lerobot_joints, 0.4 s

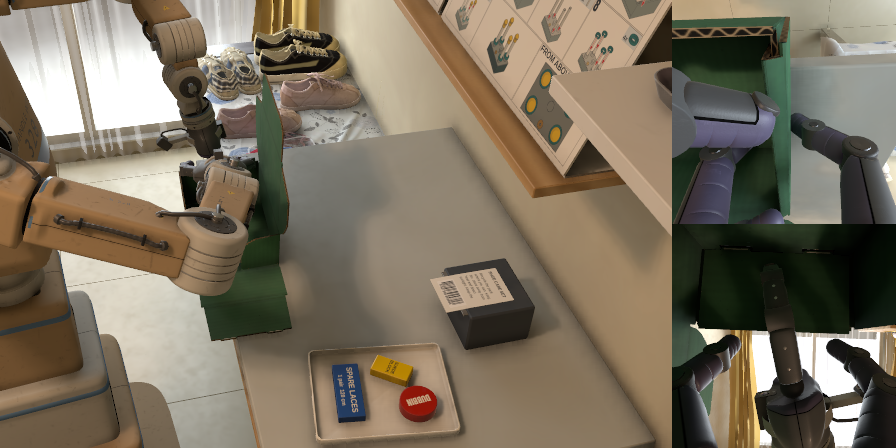R joints 71 25 -98 96 -14 2 -23, 401 67 946, 12 89 -44, -99 14 0, 75, tips 0 -46 146, 0 46 147. L joints 92 7 -106 92 -70 -11 78, 415 79 884, 21 -7 -98, 13 99 -4, 2, tips 0 11 144, 0 -8 144. Torso joints 525. Base. Camera 137 -1188 1873, 29 71 -65, 93 -36 2
{"right_j1.pos": 71.2, "right_j2.pos": 25.2, "right_j3.pos": -98.4, "right_j4.pos": 96.1, "right_j5.pos": -13.6, "right_j6.pos": 2.0, "right_j7.pos": -23.1, "right_grip.pos": 60, "right_thumb_x.pos": 0.0, "right_thumb_y.pos": -46.4, "right_thumb_z.pos": 146.3, "right_index_x.pos": 0.0, "right_index_y.pos": 45.7, "right_index_z.pos": 146.8, "left_j1.pos": 92.2, "left_j2.pos": 7.1, "left_j3.pos": -105.6, "left_j4.pos": 92.5, "left_j5.pos": -69.5, "left_j6.pos": -11.3, "left_j7.pos": 77.9, "left_grip.pos": 2, "left_thumb_x.pos": 0.0, "left_thumb_y.pos": 10.8, "left_thumb_z.pos": 144.3, "left_index_x.pos": 0.0, "left_index_y.pos": -8.0, "left_index_z.pos": 144.5, "t1.pos": 525.5, "forward.pos": 0.0, "left.pos": 0.0, "turn_left.pos": 0.0}

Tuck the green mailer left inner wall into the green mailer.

{"right_j1.pos": 70.7, "right_j2.pos": 25.1, "right_j3.pos": -98.6, "right_j4.pos": 95.5, "right_j5.pos": -13.3, "right_j6.pos": 2.1, "right_j7.pos": -23.7, "right_grip.pos": 60, "right_thumb_x.pos": 0.0, "right_thumb_y.pos": -46.2, "right_thumb_z.pos": 146.3, "right_index_x.pos": 0.0, "right_index_y.pos": 46.5, "right_index_z.pos": 146.7, "left_j1.pos": 92.2, "left_j2.pos": 7.1, "left_j3.pos": -105.6, "left_j4.pos": 92.4, "left_j5.pos": -69.5, "left_j6.pos": -11.2, "left_j7.pos": 77.9, "left_grip.pos": 0, "left_thumb_x.pos": 0.0, "left_thumb_y.pos": -10.1, "left_thumb_z.pos": 133.2, "left_index_x.pos": 0.0, "left_index_y.pos": 22.5, "left_index_z.pos": 125.5, "t1.pos": 525.5, "forward.pos": 0.0, "left.pos": 0.0, "turn_left.pos": 0.0}
